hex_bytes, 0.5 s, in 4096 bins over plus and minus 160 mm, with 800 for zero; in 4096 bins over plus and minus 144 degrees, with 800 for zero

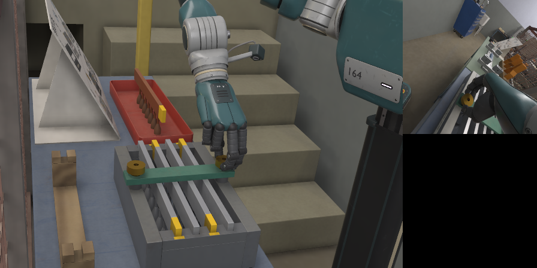R 84 429 811, 1 100 -1, 37 -1 -93, 24, tips 14 27 124, 24 66 125, 6 66 125, -10 43 56, -22 42 51. Base. Camera 549, 4 43 90, 100 -10 0

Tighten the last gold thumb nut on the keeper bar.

7FE7FC800803803802E78800800800800800800800800800800800800800800800800800800
